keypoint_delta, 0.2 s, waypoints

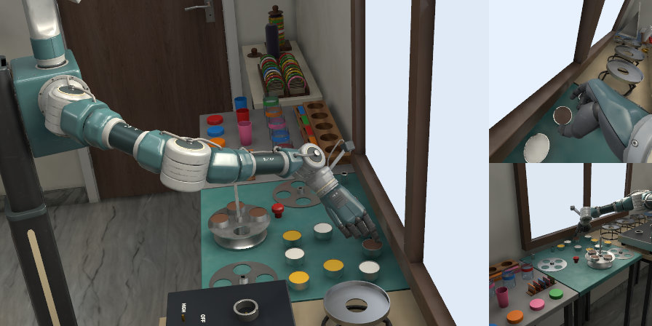R 219 871 1299, 45 88 16, 34 0 -94, 40, tips 15 9 125, 15 85 125, 6 44 74, -10 40 66, -21 39 60. Base. Camera 1745, -4 46 89, 100 9 0

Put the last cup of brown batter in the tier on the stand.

R503517499497500506501501498t500500500i500499500m500500499l500500500
